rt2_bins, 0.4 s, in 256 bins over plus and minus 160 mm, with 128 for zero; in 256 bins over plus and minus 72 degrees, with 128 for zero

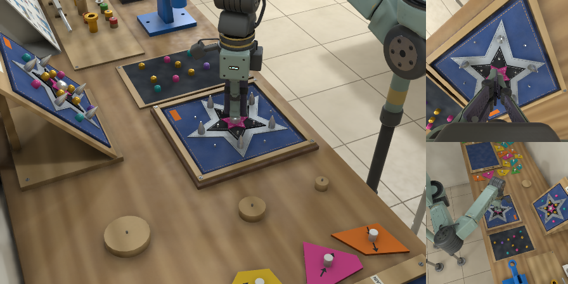R 577 -107 44, 1 0 -100, 57 82 1, 0. Base. Camera 979 637 681, -32 -69 -65, -90 44 -2

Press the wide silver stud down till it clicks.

0 128 128 122 128 128 128 255 128 128 128
